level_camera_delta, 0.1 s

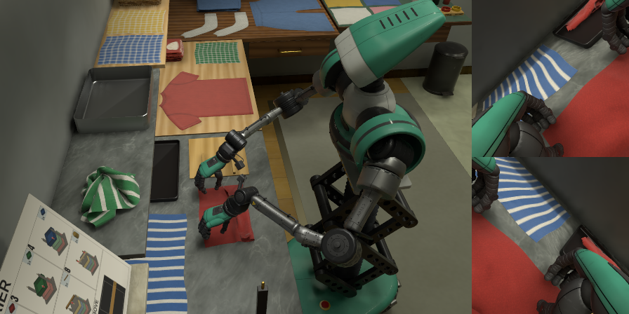R -100 1163 1136, -1 100 0, -95 -1 -31, 30, tips 15 24 125, 21 70 126, 4 70 125, -13 70 122, -28 72 109. L -74 1167 940, 0 100 0, 100 0 -6, 31, tips 15 -24 124, 21 -69 125, 4 -69 125, -13 -70 122, -28 -72 109. Base. Camera 1210, 0 66 75, 100 0 0

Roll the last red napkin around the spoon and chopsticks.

R490512498500500501501t500500500i500500500m500500500r500500500l500500500 L491510498501500501501t500500500i500500500m500500500r500501500l500500500 B500500500
